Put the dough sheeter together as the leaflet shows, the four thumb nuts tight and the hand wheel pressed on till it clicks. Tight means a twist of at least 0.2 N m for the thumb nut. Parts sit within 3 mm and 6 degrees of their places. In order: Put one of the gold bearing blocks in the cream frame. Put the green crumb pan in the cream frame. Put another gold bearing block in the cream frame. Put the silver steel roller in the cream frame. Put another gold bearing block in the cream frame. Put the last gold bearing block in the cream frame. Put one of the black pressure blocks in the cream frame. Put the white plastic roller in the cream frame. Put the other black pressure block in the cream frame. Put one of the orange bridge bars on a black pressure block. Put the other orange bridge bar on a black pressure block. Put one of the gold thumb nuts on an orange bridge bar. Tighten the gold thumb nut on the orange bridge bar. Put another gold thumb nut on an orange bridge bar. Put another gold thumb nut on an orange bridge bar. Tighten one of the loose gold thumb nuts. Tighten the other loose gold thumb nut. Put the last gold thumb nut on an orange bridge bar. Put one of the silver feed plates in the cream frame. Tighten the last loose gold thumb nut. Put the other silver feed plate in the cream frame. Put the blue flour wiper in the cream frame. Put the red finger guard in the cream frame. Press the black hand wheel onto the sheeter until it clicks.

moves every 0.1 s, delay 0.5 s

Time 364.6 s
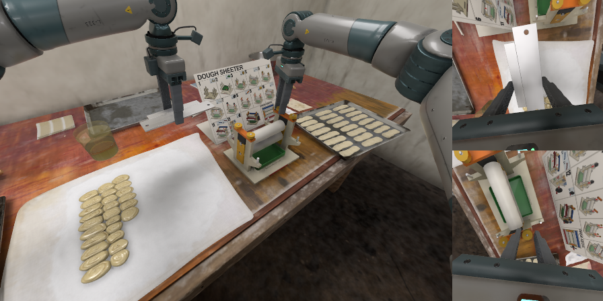C542 R552588407500600500478500598034e594525332 L460572372493600502558506419073e393517325 E500542

R500499499501427500500
R500499498500427500500e496503502
R500499498500426500500
R500499499500426500500
R500499499500426501500
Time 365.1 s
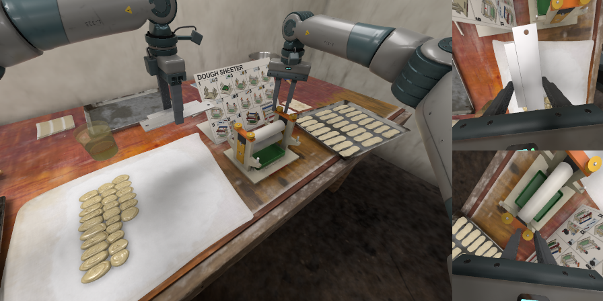C542 R552588407500600499405500530034e594528333 L460572372493600502558506419073e393517325 E500542

R500499499500426501500
R500499499500426500500
R500499498500426500500
R500499498500426500500
R500499498500427500500
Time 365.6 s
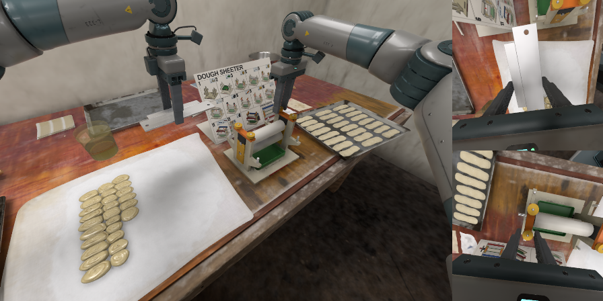C542 R552588407500600500426500432034e595529333 L460572372493600502558506419073e393517326 E500542

R500499499500427500500
R500499499500427500500
R500499499500426500500
R500499498500426500500
R500499498500430500466
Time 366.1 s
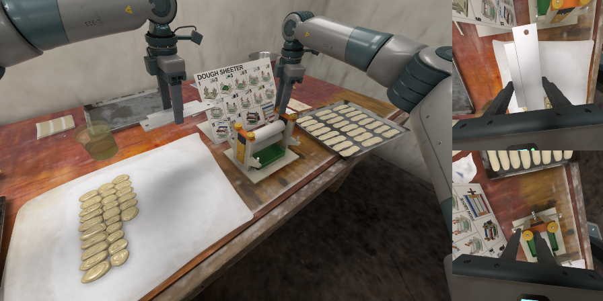C542 R552588406500600500522500402034e595532333 L460572372493600502558506419073e393517325 E500542

R500499498500451500500
hold
R500499499500492500500
hold
hold
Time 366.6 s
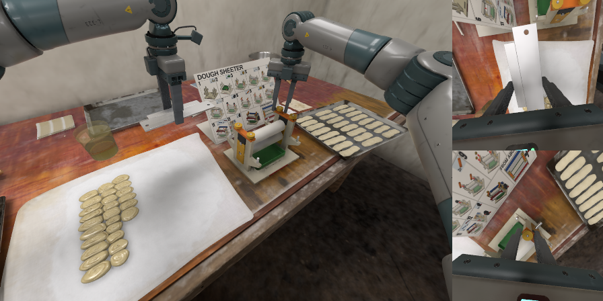C542 R552588407500600500595500470034e595534334 L460572372493600502558506419073e393517325 E500542

hold
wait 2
R500499499500524500500e496496500
R500499499500547500500
R500499499500566500500
R500499498500571500500
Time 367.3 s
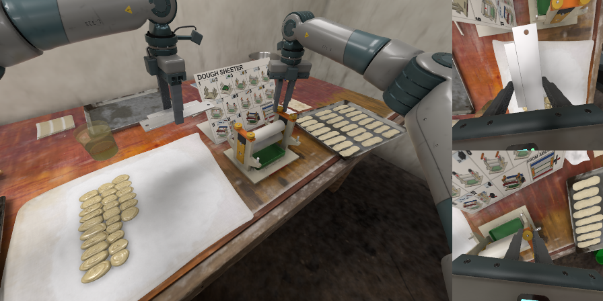C542 R552588407500600500600500502025e595534334 L460572372493600502558506419073e393517326 E500542

R500499498500573499500
R500499498500574499500
R500499498500574499500
R500499499500574500500
R500499499500574500500
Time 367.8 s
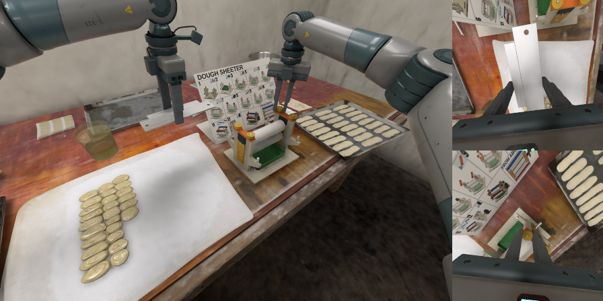C542 R552588407500600500588500453024e595533334 L460572372493600502558506419073e393517326 E500542

R500499499500574500500
R500499499500574500500
R500499499500574500500
R500498499500574500500
R500498499500574499500e493494501
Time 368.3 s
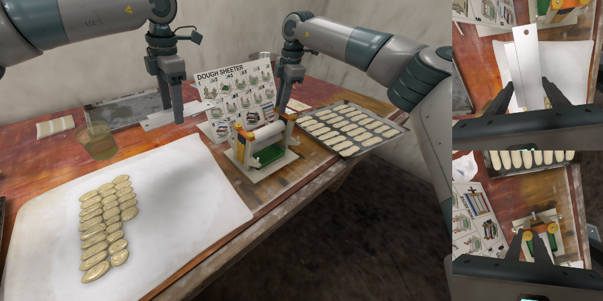C542 R552588407500600500504500400024e595532333 L460572372493600502558506419073e393517326 E500542

R500498499500574499500
R500498499500573500500
R500498500500574500500
R500498500500574500500
R500498500500574499500
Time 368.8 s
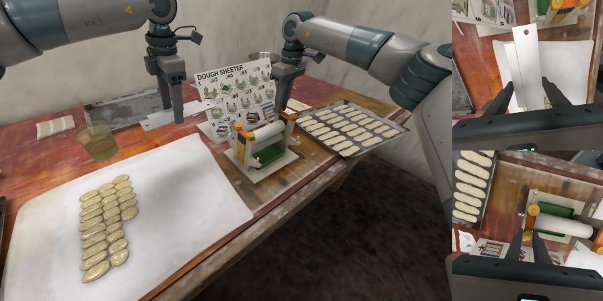C542 R552588406500600500415500447024e595530333 L460572372493600502558506419073e393517326 E500542

R501498499500574499500
R501498499500574499500e493493501
R501498499500574499500
R501498499500574499500
R501498499500574499500
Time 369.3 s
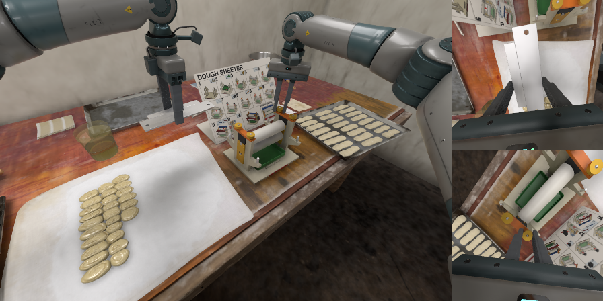C542 R552588406500600500411500546024e595528333 L460572372493600502558506419073e393517326 E500542

R501498499500574499500
R501498499500570499515
R501498499500549500510
R500499498500521500500
R500499498500484500500
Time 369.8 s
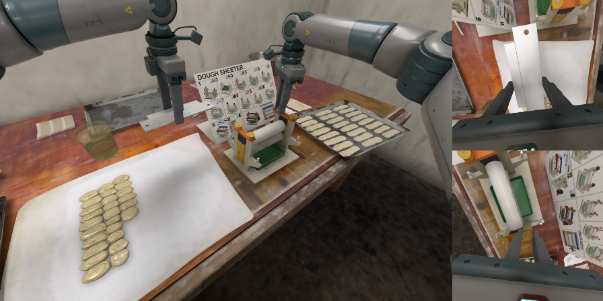C542 R552588406500600500496500600024e595525332 L460572372493600502558506419073e393517326 E500542

R500499498499455500500
R500499499500436500500
R500499499500429500500
R500499498500427500500
R500499498500427500500e496506503
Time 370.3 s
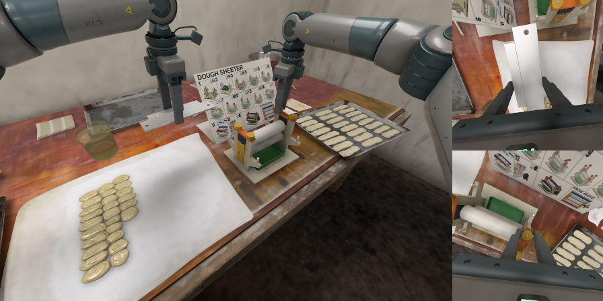C542 R552588407500600500562500578034e594523331 L460572372493600502558506419073e393517326 E500542

R500499499500426500500
R500499499500426500500
R500499499500426501500
R500499498500426501500
R501500498500427501500
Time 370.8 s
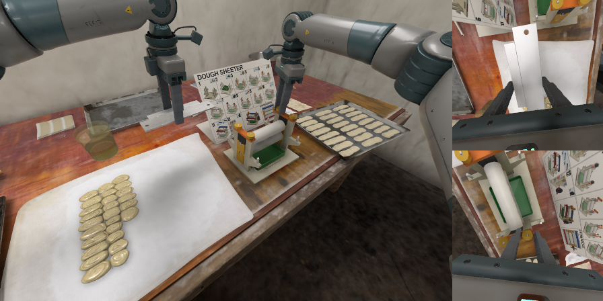C542 R552588406500600500478500598034e594526332 L460572372493600502558506419073e393517325 E500542

R500499498500426500500
R500499499500427500500
R500499499500426500500
R500499499500426501500
R500499498500426501500
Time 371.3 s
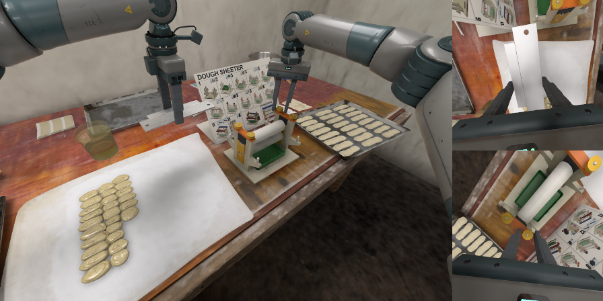C542 R552588407500600499405500530034e594528333 L460572372493600502558506419073e393517325 E500542

R500499498500426501500
R500499498500427500500e496503502
R500499499500427500500
R500499499500427500500
R500499499500426501500
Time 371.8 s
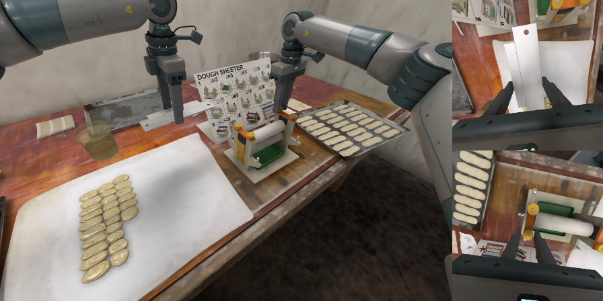C542 R552588407500600500426500432034e595530333 L460572372493600502558506419073e393517325 E500542

R500499499500426501500
R500499498500426501500
R500499498500426500500
R500499498500426500500
R500498499500430500466
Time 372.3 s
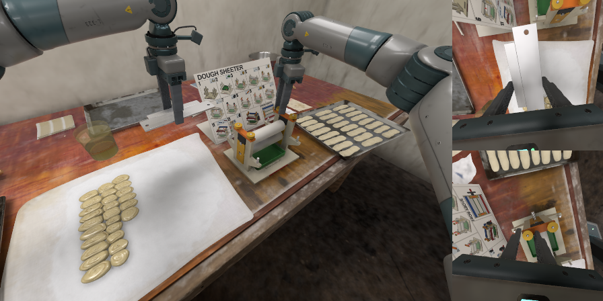C542 R552588407500600500521500402034e595531333 L460572372493600502558506419073e393517325 E500542

R500499499500451500500
R500499499500475500500
hold
hold
hold
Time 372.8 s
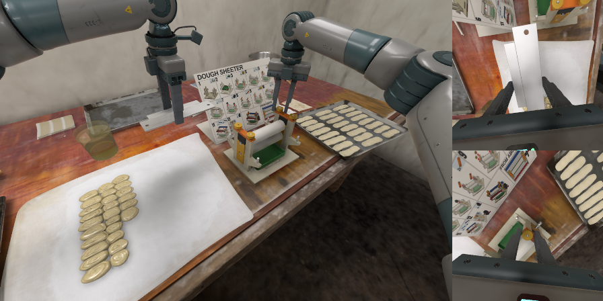C542 R552588406500600500595500470034e595533334 L460572372493600502558506419073e393517325 E500542

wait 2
R500499499501524500500
R500499499501547500500
R500499498500566500500e497496500
R500499498500571500500
R500499498500573500500
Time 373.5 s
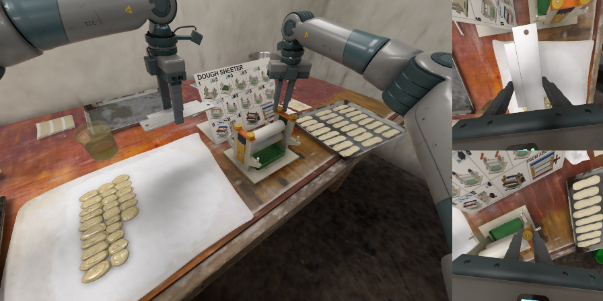C542 R552588407500600499600500501025e595534334 L460572372493600502558506419073e393517326 E500542

R500499498500573500500
R500499498500574500500
R500499498500574500500
R500499499500574500500
R499499499500574500500
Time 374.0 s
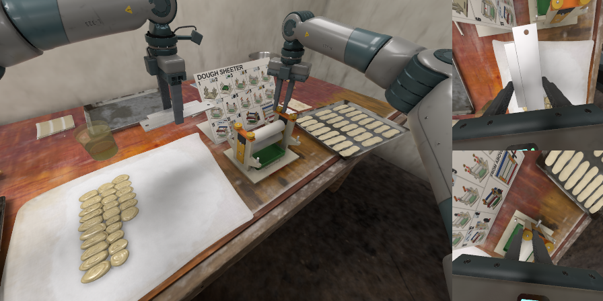C542 R552588407500600500577500436024e595533334 L460572372493600502558506419073e393517325 E500542

R499499499500574500500
R500499499500572500500
R500499499500563500500e494494502
R500499499500553500500
R500499500500545500500
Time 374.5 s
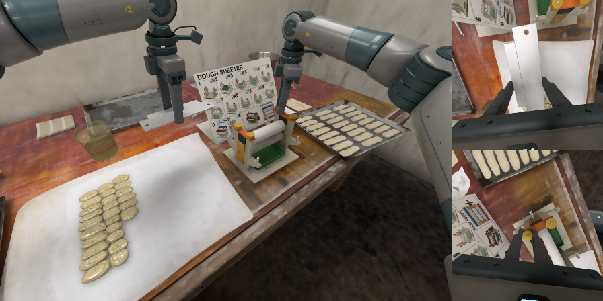C542 R552588406500600500483500401024e595531333 L460572372493600502558506419073e393517326 E500542

R500499500500541500500
R500499500500540500500
R500499500500539500500
R500499500500539500500
R500499500500539500500
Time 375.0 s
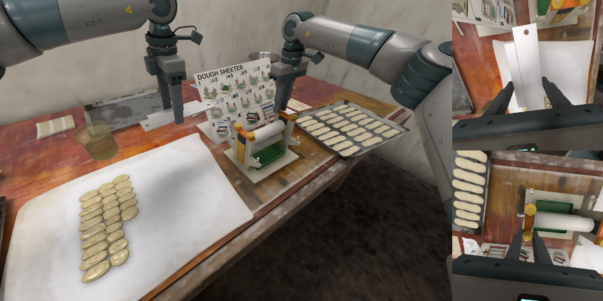C542 R552588406500600500412500453024e595530333 L460572372493600502558506419073e393517326 E500542

R500498500500540500500
R500498500500540500500
R501498500500540499500
R501498500500540499500
R501498500500539499500
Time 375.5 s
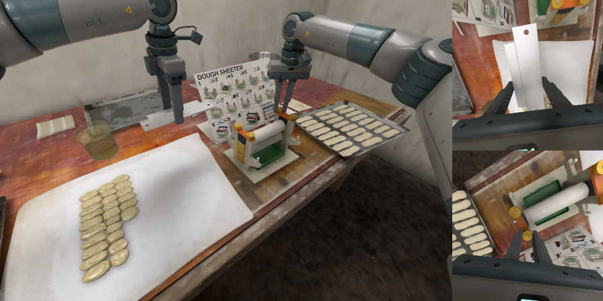C542 R552588406500600500400500508024e595528333 L460572372493600502558506419073e393517326 E500542

R501498500500539499500
R501498500500539499500
R501498500500540499500
R501498500500540499500
R501498499500540499500
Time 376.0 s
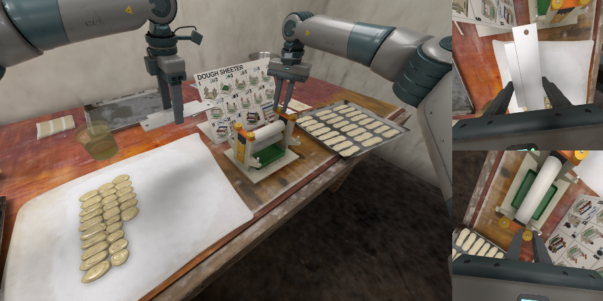C542 R552588406500600500420500560024e595527333 L460572372493600502558506419073e393517326 E500542

R501498499500540499500
R501498499500540499500
R501498499500540499500
R501498499500540499500
R501498499500540499500e493496501
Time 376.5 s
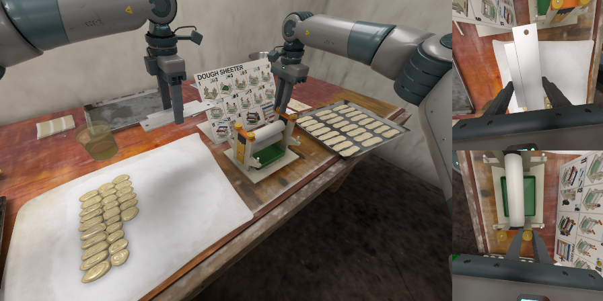C542 R552588407500600500464500593024e594526332 L460572372493600502558506419073e393517326 E500542

R501498499500540499500
R501498499500540500500
R501498499500538500500
R501498499500528500500
R500499498500499500500
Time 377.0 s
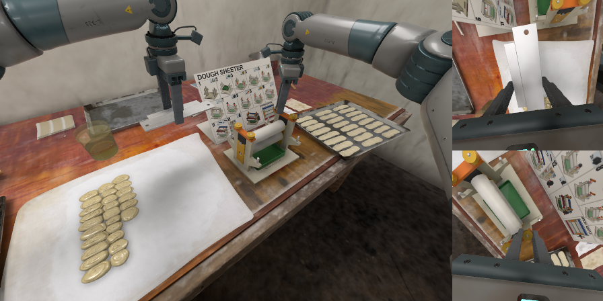C542 R552588406500600500520500598024e594525332 L460572372493600502558506419073e393517326 E500542

hold
hold
hold
hold
R500499499500498500514 L499491507500508500500
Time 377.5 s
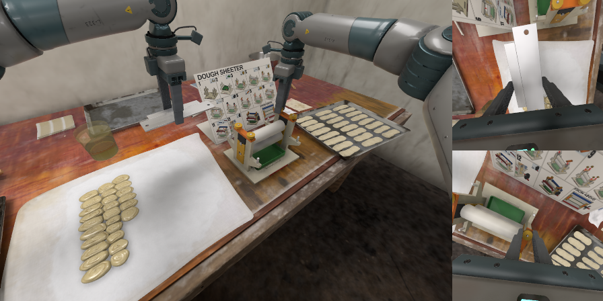C542 R552588407500600500563500578024e594523332 L460572372493600502558506419073e393517326 E500542

R500499499500498500511 L498484516500516500500
L497478523501523500500
R500498498 L496478524501524500500
R500491498 L498484517501518500500
R499482497
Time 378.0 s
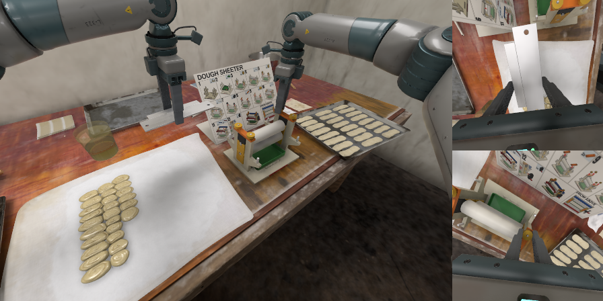C542 R552588406500600500555500583024e594523332 L460572372493600502558506419073e393517325 E500542

R495470494501498501500
R490464489502495504500 L499497499
R482470485505487510500
R477480481509478517500
R471490477512472522500
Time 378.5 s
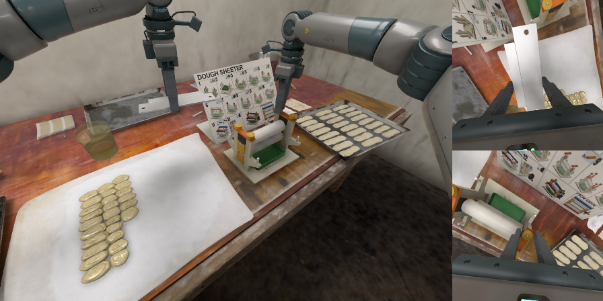C542 R552587406500600500554500584035e593523332 L459566380494600504533505406073e396516327 E500542

R467493474515469525500
R463494471518469525500
R461493470521469524500
R461492468523470523500
R461491468525471522500
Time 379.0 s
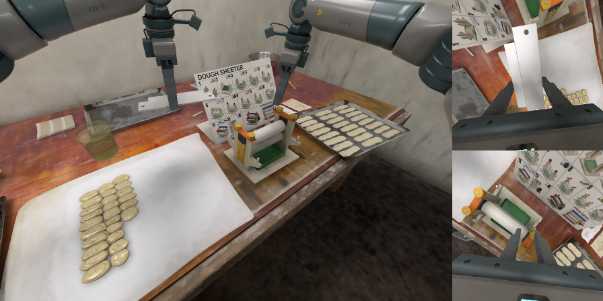C542 R546576402488599505540500592035e599519328 L459565381494600504532506405073e397516327 E500542

R462491469527473522500
R462491469529475521500
R463491469532477520500 L500499499
R463490468534478520489
R464489468535480519500
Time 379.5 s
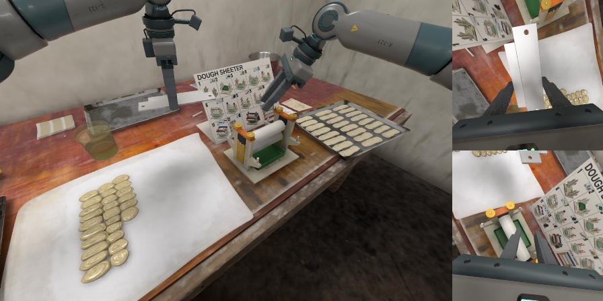C542 R531574391452586518500479598035e620529319 L459565381494600504532506405073e397516327 E500542

R464489468536482519500e517540486
R465489468537485518500e512539488 Le501502501
R466489469538488518500
R468488471539490517500
R470488475539493516500
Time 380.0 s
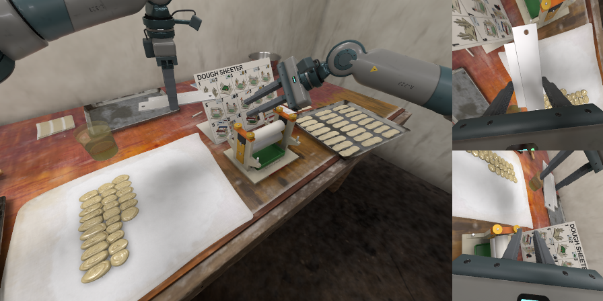C542 R515570379424559529481438576024e633544311 L459565381494600504532506405073e397516327 E500542

R467490479533495514500e486560505
R463492485526497511500e473569512
R456495497515498507500
R453496509
R456497516502500502500
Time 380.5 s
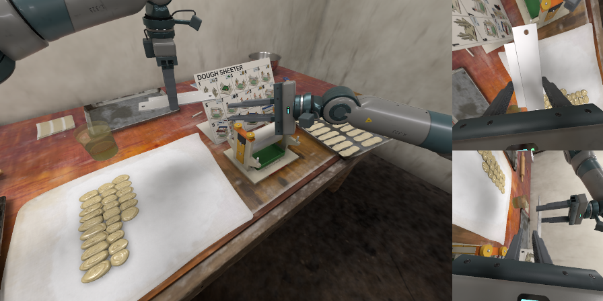C542 R502566368408521534489405529024e639560306 L459565381494600504532506405073e397516327 E500542

R464499516
R477499511e476508515
Re488502508
hold
hold
